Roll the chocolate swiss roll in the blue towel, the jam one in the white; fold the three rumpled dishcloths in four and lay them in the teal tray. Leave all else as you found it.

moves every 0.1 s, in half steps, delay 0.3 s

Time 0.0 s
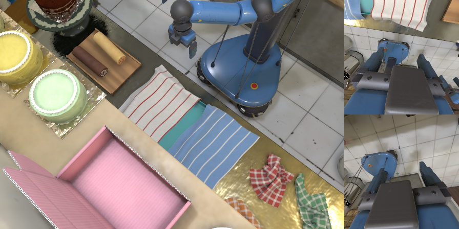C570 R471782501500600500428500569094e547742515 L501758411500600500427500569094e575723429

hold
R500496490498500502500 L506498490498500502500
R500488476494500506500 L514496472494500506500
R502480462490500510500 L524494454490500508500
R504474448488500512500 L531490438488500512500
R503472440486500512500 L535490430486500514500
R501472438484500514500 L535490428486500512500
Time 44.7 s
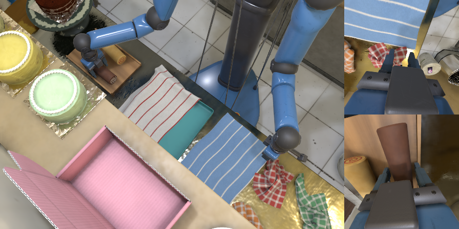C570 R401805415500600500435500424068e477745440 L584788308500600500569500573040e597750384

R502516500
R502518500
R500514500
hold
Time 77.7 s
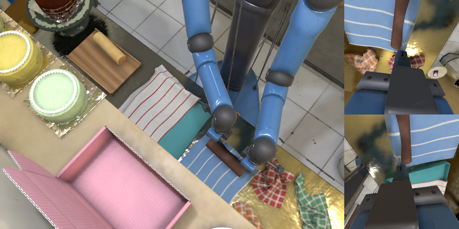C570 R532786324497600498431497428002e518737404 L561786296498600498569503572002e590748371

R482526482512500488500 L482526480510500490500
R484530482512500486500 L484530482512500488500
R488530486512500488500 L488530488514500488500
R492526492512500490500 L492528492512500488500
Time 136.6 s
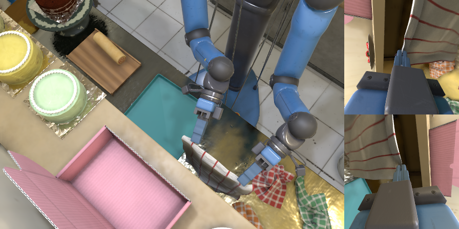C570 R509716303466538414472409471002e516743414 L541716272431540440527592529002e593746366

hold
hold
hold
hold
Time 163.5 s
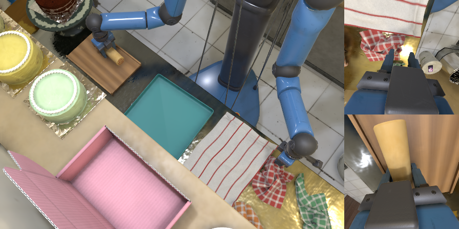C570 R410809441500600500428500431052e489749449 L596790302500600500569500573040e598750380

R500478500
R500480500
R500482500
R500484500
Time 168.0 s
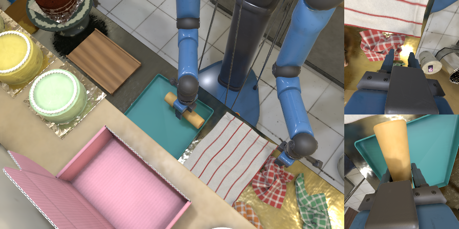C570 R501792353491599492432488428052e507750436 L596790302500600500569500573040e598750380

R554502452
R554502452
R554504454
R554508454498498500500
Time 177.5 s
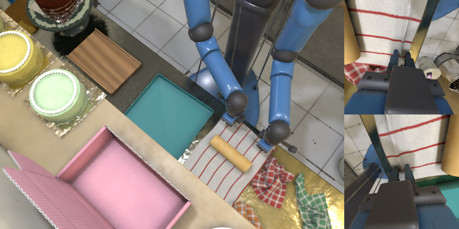C570 R553812348504600497431500428019e519746423 L585812320500600500569500572020e600751399

R500506498
hold
R500504500
L500504500
hold
R500506500 L500506502
hold
R500504500
hold
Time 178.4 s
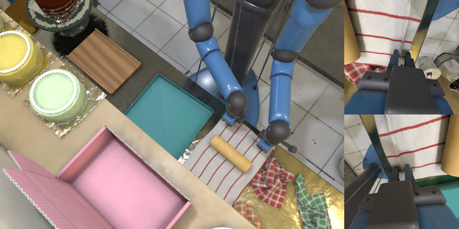C570 R553812348503600497431500428020e519746423 L585812320500600500569500572020e600751399

hold
R500506500
L500504500
R500504500
L500506500
hold
hold
R500506500
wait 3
R500504500
hold
hold
R500506500
hold
L500504500
R500504500
L500506500
hold
R500506500
hold
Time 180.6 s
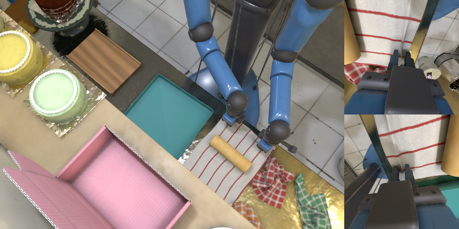C570 R553812348503600497431500427020e520746423 L585812320500600500569500572020e600751399

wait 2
R500504500
hold
R500506500500500500490 L500506502500500502490
R500506500500500500490 L500504502500500502490
R500504500498500500490 L500506500502500500490
L500506500
R500506500500500500495 L500506500500500500495
R500506500500500500495 L500506500500500500495
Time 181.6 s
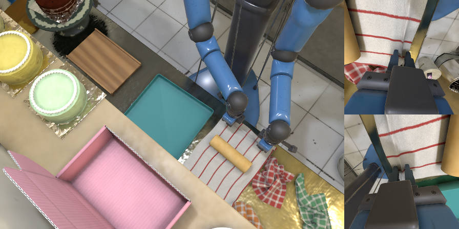C570 R553812348503600497431500427013e520746423 L585812321500600500569501572014e600751399

R500506500500500500495
L500506502
R498504500
hold
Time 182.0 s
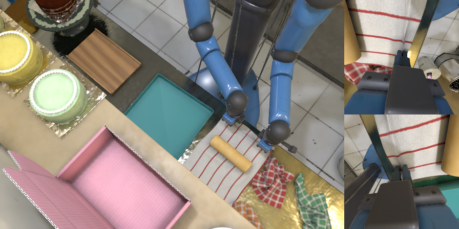C570 R553812348503600496431500428009e519746423 L585812320500600500569500572003e600751399

R500506500
hold
hold
hold
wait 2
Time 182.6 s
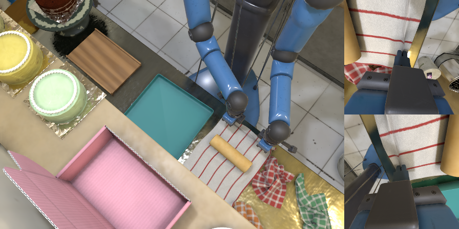C570 R553812348503600496431500428002e519746423 L585812320500600500569500572003e600751399

hold
hold
hold
hold
L500508502
R500504500
L500506502
R500506500
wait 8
L500508502
hold
L500506502
hold
hold
hold
hold
R500504500
hold
R500506500
hold
hold
L500508502
hold
L500506502
hold
hold
hold
hold
R500504500
hold
hold
R502502504500500496500 L502504504
R504498506502500492500 L506502508
R508498510506500490500 L510500512
R510496512508500492500 L512498514
R512496514508500492500 L512498514
R512496512508500492500 L512498514
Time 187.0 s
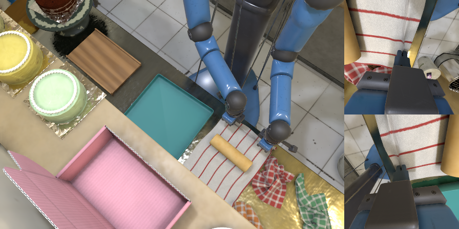C570 R554811349507600498431503427002e519746424 L586812321500600500569500572002e600751399

R512498512510500492500 L512496512
R512498512510500490500 L510498512
R512498512508500490500 L510500512
R512500514508500492500 L512500512
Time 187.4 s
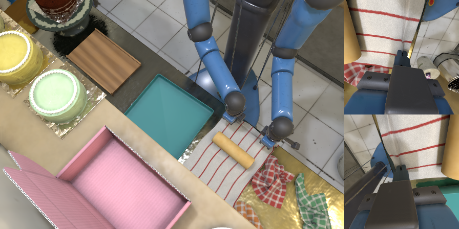C570 R556811351513599504432512428002e519746423 L588811324500600500569500572002e600751403

R510500512 L512500512
R510500510 L510500510
R508500510 L506500508
R506500506 L504500506
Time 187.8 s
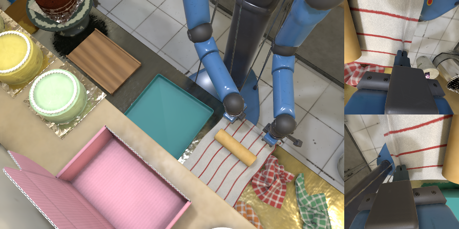C570 R559811354519598510433521429002e518746422 L591811327500600500569500572002e600750406

hold
hold
hold
R498488500500500502500 L500488500498500502500
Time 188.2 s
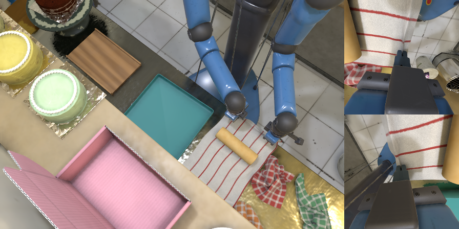C570 R560811356519598510433521429002e519746423 L592811328500600500569500572002e600750407

R496476498498500502500 L498474498496500504500
R494466494496500504500 L494464494496500506500
R492460492496500504500 L492458492494500506500
R490458490496500504500 L490458490494500504500
R488462488496500504500 L486462486496500504500
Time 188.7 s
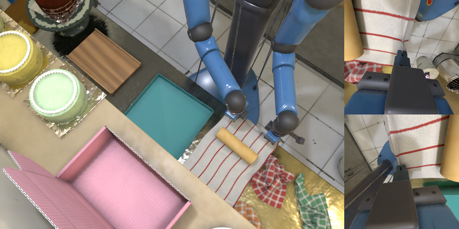C570 R560808355519598509433520429002e519746424 L592809328498600499569502572002e600750408

R486464484496500504500 L486464484496500504500
R484466482496500504500 L486466484494500506500
R484468482496500504500 L482468482494500506500
R482470480496500504500 L480470480496500504500
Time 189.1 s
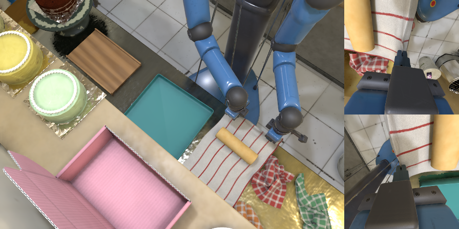C570 R558799353516599506432515428002e519746424 L590800326494600495569508572002e600750408

R478472476496500504500 L478472478498500502500
R476474474 L476474474
R476480474498500502500 L476480472
R474484474496500504500 L474484472502500500500
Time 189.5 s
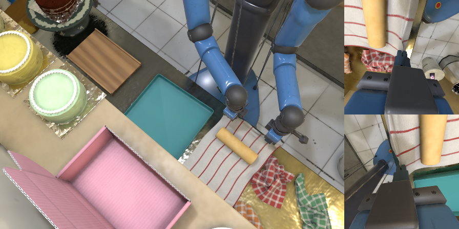C570 R554792349513599503432511428002e519745421 L586793322491599491568513572002e600750405

R474488474496500504500 L474488472502500498500
R474492472496500504500 L474492474502500498500
R474496472496500504500 L474496472
R474500472 L472500472502500498500
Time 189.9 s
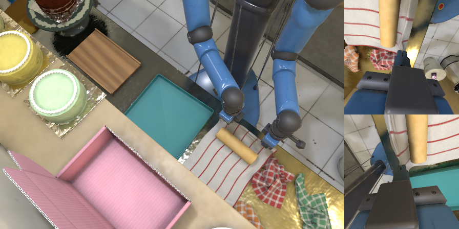C570 R548788343510599501431508428002e518744418 L580788316491599491568513572002e599751397

R474506472502500498500 L474504472506500496500
R474508472504500496500 L474510472508500492500
R476514474506500494500 L476514474510500490500
R478518476508500492500 L478518478510500490500
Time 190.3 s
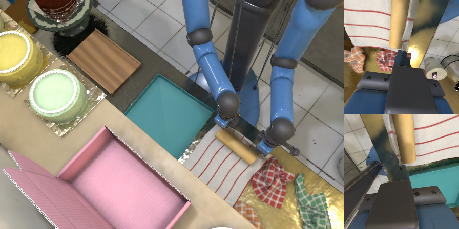C570 R543787337508600499431504427002e517743414 L574787309493599493568511572002e597751388

R480524480510500492500 L482524480512500490500
R484528484510500490500 L484528482512500488500
R488528488510502490500 L488528488512500488500
R492526492508500492500 L492526492512500488500
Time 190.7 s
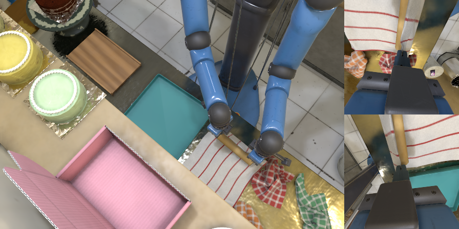C570 R537790331513599503432511428002e515740408 L569790304500600500569500572002e594749378

R496518496506500494500 L496520496510500492500
R498512500504500496500 L498512500506500494500
R500506500 L500506502
hold
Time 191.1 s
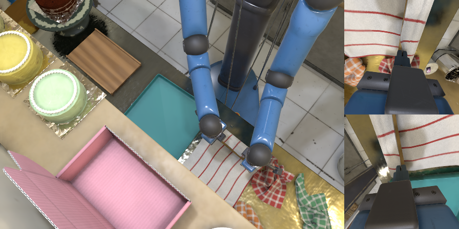C570 R534796328520597511433521429002e513736401 L566796301509599510568487572002e590747369

hold
hold
R496496496500500500518 L496496496500500500518
R492494492 L492494492
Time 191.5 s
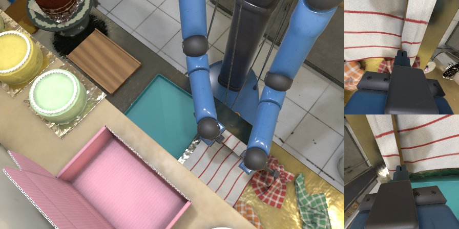C570 R534798328522597513433524429002e513735400 L566798301512599512568483571002e588747367

R492496492 L492496492
R494500494 L494500494
R492502490496500504500 L492502490498500502500
R488504486492500508500 L488504486494500506500
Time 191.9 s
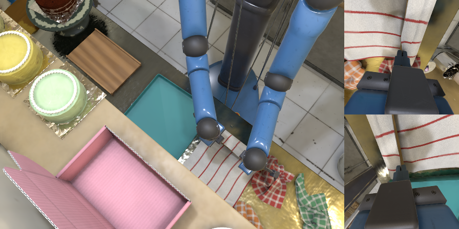C570 R533797327522597512433524429002e513735399 L565798300511599512568483572006e588746366

R486508484488500510500 L486508484492500508500
R484512484486500512500 L484512484490500510500
R484514484486500512500 L484512484490500510500
R484510484486500512500 L484508484490500508500
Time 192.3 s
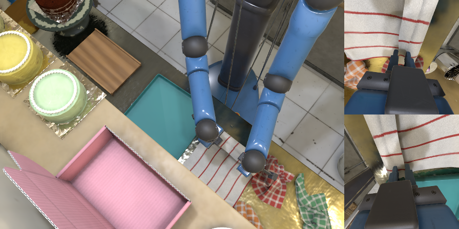C570 R531798325519598510433520429020e513734399 L563798297510599511568486572020e587746365

R486500486488500512500 L486500486492500508500
R488488488490500510500 L488490488492500508500
R492476492492500508500 L494478492
R500468500494500506500 L500468500496500504500
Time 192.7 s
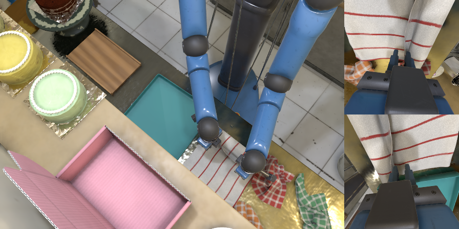C570 R528801321510600500431506427020e513736401 L560801294503600503569496572020e588746366

R506462508494500506500 L506460506494500504500
R510460510492500506500 L510460512494500504500
R506474508 L506474508496500504500
R502490504 L502492504
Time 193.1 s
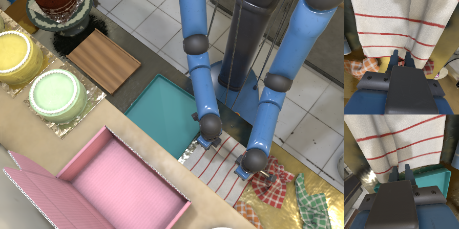C570 R526796320503600493431498427020e514737403 L558796292498600499569502572020e588746367

R500498500500500502500 L500500500
R500500498
hold
R500500500500500500520 L500498502500498500540
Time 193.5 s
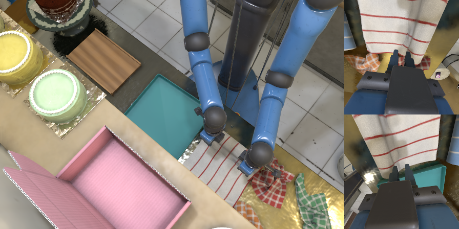C570 R527790322501599490431493428020e515739406 L559791294496600496569506572020e590747369

R494498508 L502498510500492500540
R488496514502500500500 L506500520502484500540
R482496522 L508500528502474500540
R476496526502500500500 L510500534502468500540
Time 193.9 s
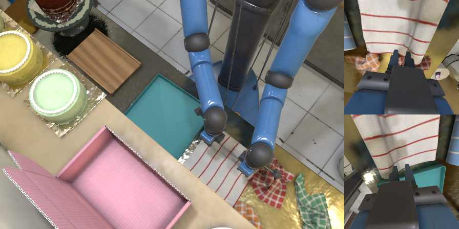C570 R527790321500599490431492428020e515739406 L559791293496600496568506573020e590747369

R474496528502500500500 L510500536502466500540
R476496530504500502500 L510498536502464500540
R476496528 L508498534502464502528
R474496528504500502500 L508500532502466502500
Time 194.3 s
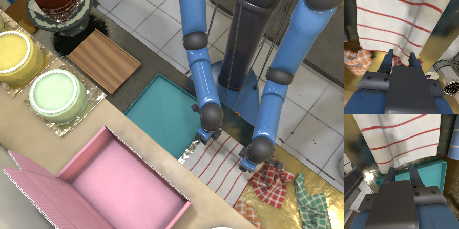C570 R524790325500600491431493427040e513741409 L561791299496600497554505584052e591749374

R474496528 L508500530502466500500
R476496528504500500500 L506500530502466500500
R476498528 L504500530502466500500
R474498528502502502500 L502500528502466500500
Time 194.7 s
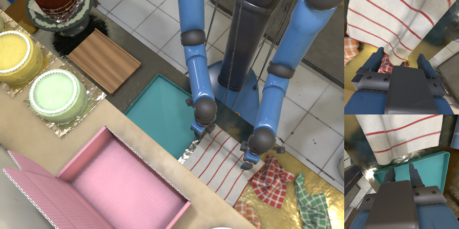C570 R518789332499600493432494427040e511743414 L563791307496600497530504595094e594750381

R474498528504502502500 L502502528502464500500
R474498526 L502502528502464500500
R474498526 L502504528502466500500
R476498528502500502500 L500506528502466498500
